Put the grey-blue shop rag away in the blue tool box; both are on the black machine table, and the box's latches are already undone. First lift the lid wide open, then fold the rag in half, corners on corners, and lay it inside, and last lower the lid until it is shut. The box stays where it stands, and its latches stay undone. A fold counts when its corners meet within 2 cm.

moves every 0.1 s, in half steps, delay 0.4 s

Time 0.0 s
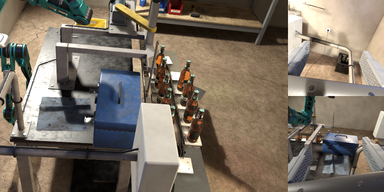C540 R314665543599507513515474405094e256727568 L426640539516507402402495483094e449694625

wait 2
L500502497500500503500
L500506493501500506500
L501510488503500510500
L503516485504498515500e500500493
L501520481503498520500e500502490
L501522478505498523500e501500488
L501526474507498525500e501498488
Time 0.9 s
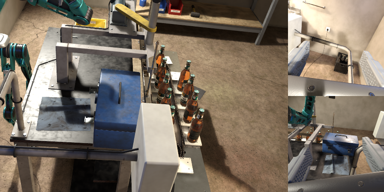C540 R314665543599507513515474405094e256727568 L426641538516509402402491483094e449694625

L501532471507496527500e501498488
L501538468509494531500e502498487
L500542466510494534500e502496487
L501548464509492536500e499496487
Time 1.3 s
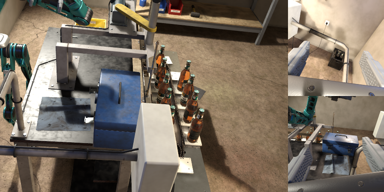C540 R314665543599507513515474405094e256727568 L426646533516515402405475481094e449694622

L501554464510488537500e501496486
L501558464514486539500e502494484
L501564464512484541500e501494486
L502570467512480541500e501494486
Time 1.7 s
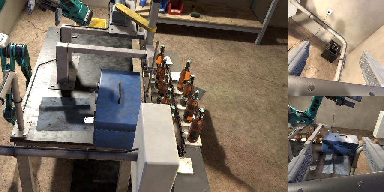C540 R314665543599507513515474405094e256727568 L426656525515526405416453474094e450693619

L503574468514476539500e502492484
L505578472515474538500e500492483
L507582476515470538500e502492484
L510586480513468537500e501492486
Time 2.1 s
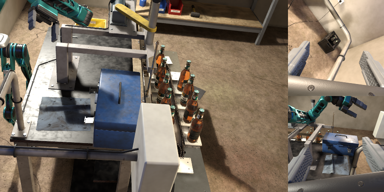C540 R314665543599507513515474405094e256727568 L427670517517540410438433458094e450692616

L513588485513464534500e501490486
L517590490512462531500e501488486
L521590495510460527500e501488488
L523588502510458524500e501490488
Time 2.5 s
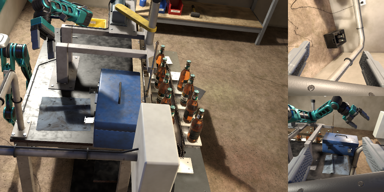C540 R314665543599507513515474405094e256727568 L428686512522554418466426442094e450691613

L529588508506456522500e499490487
L534586514504454518500e501490491
L538582522504454515500e502488494
L542578528502454511500e502486494
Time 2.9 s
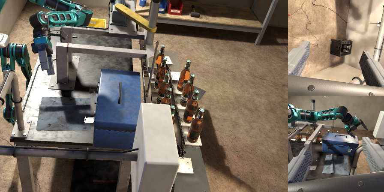C540 R314665543599507513515474405094e256727568 L433708510532567433506428431094e450688609

L545574530500454507500e500490493
L547568534498456503500e500492493
L548564537496458502500e501492496
L550556541494458501500e501492498
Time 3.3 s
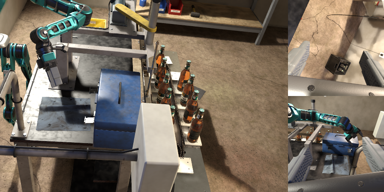C540 R314665543599507513515474405094e256727568 L441726514545573449538432437094e451685608

L550550543494460498500e501492498
L550544543492464494500e501492498
L548538542490468493500e501492498
L547532541490470493500e501492498
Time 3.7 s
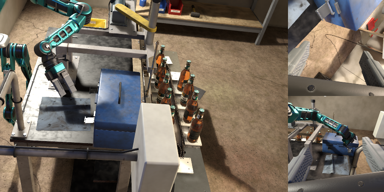C540 R314665543599507513515474405094e256727568 L452741522558573464557432455094e451684607

L544528541490472493500e502494501
L542522540491474491500e502494501
L539518538491478491500e502494501
L534514532491482491500e502492501
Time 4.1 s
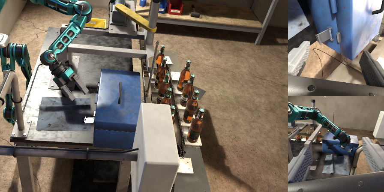C540 R314665543599507513515474405094e256727568 L462749531568568474563427473094e451682607

L531512529493484493500
L526510526494486495500
L521508522494490495500
L516504516496492495500e500498497
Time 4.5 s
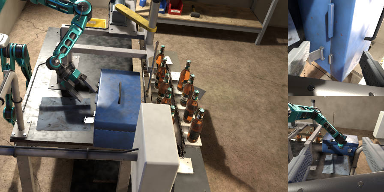C540 R314665543599507513515474405094e256727568 L472754540577561483561421492094e451680607

L510504510498494496500e501492496
L505502503e500498497
hold
hold
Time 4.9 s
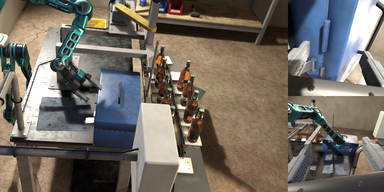C540 R314665543599507513515474405094e256727568 L477755545581557488558418500094e452680608

hold
L511508498500500500494
L521514498500500500489
L526518499
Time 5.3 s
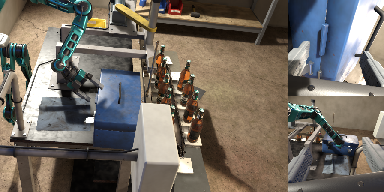C540 R314665543599507513515474405094e256727568 L477755545582557488557418501094e452680608

L526514499499500502488
L520504500
L513490499
L507476500
L504466501
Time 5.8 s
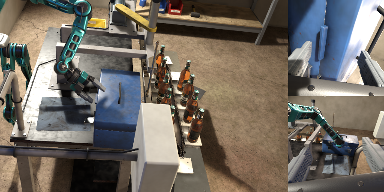C540 R314665543599507513515474405094e256727568 L482759545582557488557418501080e451681607

L512452501499500494500
L517446500500500490496
L526440501500500483500
L530434502500500476487
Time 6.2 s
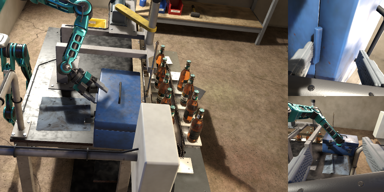C540 R314665543599507513515474405094e256727568 L484756545581558488558419501080e452679609

L530430502501498471500
L532428501501498468486
L534430500501500468500
L539436501501500468479
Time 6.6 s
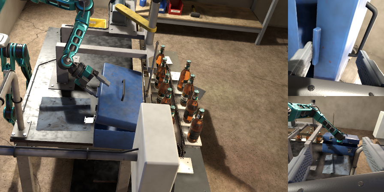C540 R314665543599507513515474405094e256727568 L488744545585551488551414501073e453676613

L546444501500500473500
L550450502499500477476
L553458501499500484500
L554466500501498491485
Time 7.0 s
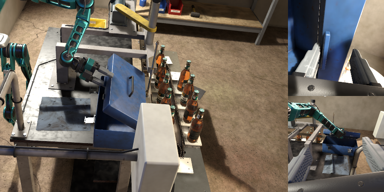C540 R314665543599507513515474405094e256727568 L495729545595530488530405501051e453675614

L554474500501500498500
L553480499498502503494
L552484500498502506500
L552486500499500509500
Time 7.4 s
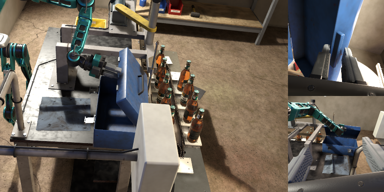C540 R314665543599507513515474405094e256727568 L506720546598516489516401501019e453674616

L549490501499498509500
L543494502497500508500
L539496501497500508500
L536498501497498508500
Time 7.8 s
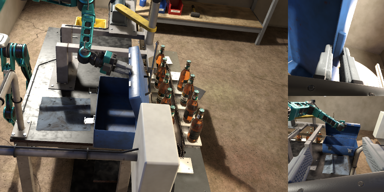C540 R314665543599507513515474405094e256727568 L518714546598519488519402501018e454672618

L536498501497498508500
L535500503497500508500
L533500502497500508500
L529500504497500508500
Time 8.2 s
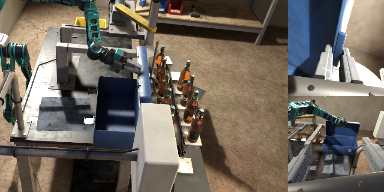C540 R314665543599507513515474405094e256727568 L527713546596525488526403501018e454672618

L519500501
L508498499500500500519
hold
hold
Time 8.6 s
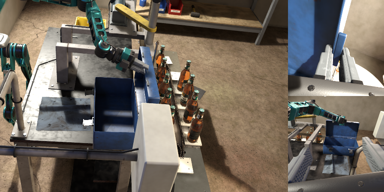C540 R314665543599507513515474405094e256727568 L534713547594531488532405504017e454672617

hold
hold
hold
L497498500
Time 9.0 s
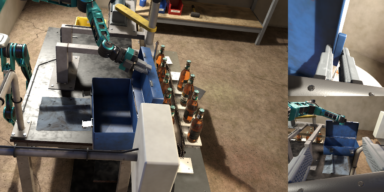C540 R314665543599507513515474405094e256727568 L536713547594532488533406504024e453672616

L483494503
L467488505
L453484508
L448482507
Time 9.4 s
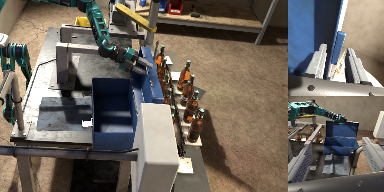C540 R314665543599507513515474405094e256727568 L536713547594532488533406504036e454672616

L455486505
L468490504
L483494503
hold
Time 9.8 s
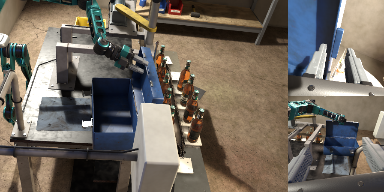C540 R314665543599507513515474405094e256727568 L528710548594532488533406504036e454670622

hold
hold
L479510505507504500500
L455520512518510503496
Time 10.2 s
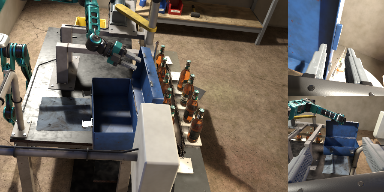C540 R314665543599507513515474405094e256727568 L522708549594532488533406504036e454669624

L430530521526514504500
L414538527532516503494
L403544529536518504500
L396548531540518506497
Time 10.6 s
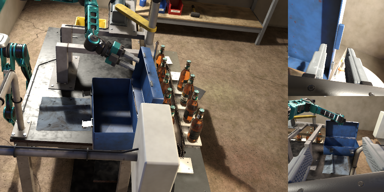C540 R314665543599507513515474405094e256727568 L517710550593534487533406497036e454668626

L393548532540518506500
L393548532541520505500
L395550533541520505500
L397554534543518506497
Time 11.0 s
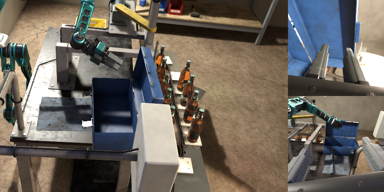C540 R314665543599507513515474405094e256727568 L499718555591539484534410472027e453665630

L402564533544518507500
L411578532547520507500
L425592530549518508500
L436600528551516507500
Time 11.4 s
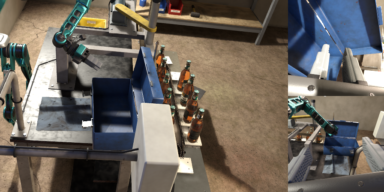C540 R314665543599507513515474405094e256727568 L473730564586549485530428437024e453666629

L449606527551516507500
L459610527549514508500e484560437
L466612527547514507500
L478606524544514507500
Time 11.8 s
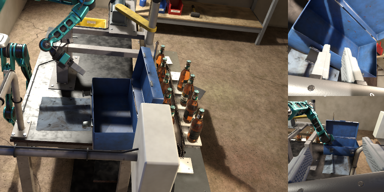C540 R314665543599507513515474405094e256727568 L456749570582557493522458412024e453676618

L511592525531508505500
L543572519515504503500
L549548513
L537528510
